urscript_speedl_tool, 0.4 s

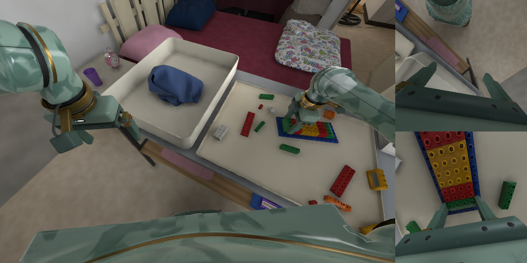R 369 479 319, 1 100 0, -14 0 -99, 63. L -213 317 171, 0 100 0, -100 0 -8, 110. Base. Camera 512, 0 86 51, 100 0 0

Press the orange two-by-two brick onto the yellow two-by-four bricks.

speedl(in_tool([0.001, 0.000, -0.001, 0.01, -0.02, 0.00]), a=5) # right
rq_move(75) # right
speedl(in_tool([0.000, 0.000, 0.000, 0.00, 0.00, 0.00]), a=5) # left
rq_move(0) # left
set_base([0.000, 0.000, 0.000])
